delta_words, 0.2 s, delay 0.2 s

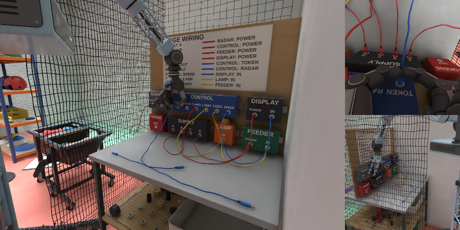R 12 191 1047, 2 100 5, -88 0 48, 0, tips 0 -14 159, 30 126 156, 0 8 161, -30 127 155. Base. Camera 390, 0 22 98, 100 0 0

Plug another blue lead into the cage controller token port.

R left 6 up 5 near 10 tipaway 0 open 15t500494498i500499501m500511498r500499501 B500500500
